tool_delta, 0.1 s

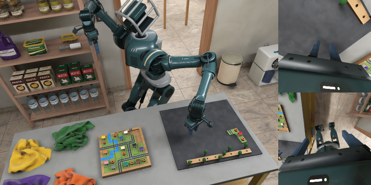R -339 685 1160, 0 100 0, -51 0 86, 110. L 231 1000 711, -1 100 2, -81 0 -59, 32. Base. Camera 1090, -5 69 72, 100 8 0

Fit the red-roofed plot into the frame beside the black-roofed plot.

R500500500 L531455499500501509500 B500500500
